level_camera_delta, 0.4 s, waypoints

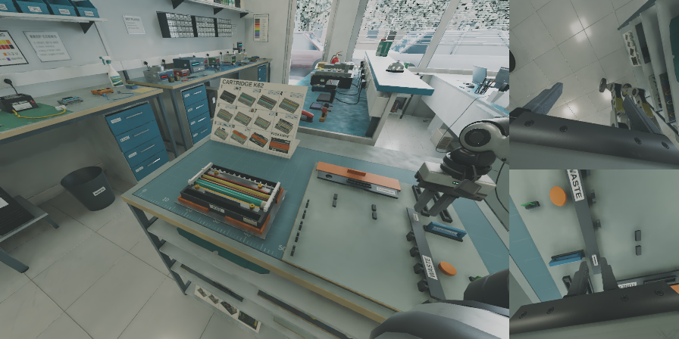R 447 362 312, 0 100 0, -91 0 42, 22. L -478 213 14, 0 100 0, 91 0 42, 110. Base. Head -25 37. Camera 433, 0 60 80, 100 0 0

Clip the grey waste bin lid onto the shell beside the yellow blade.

R500540499 L500500500 B500500500
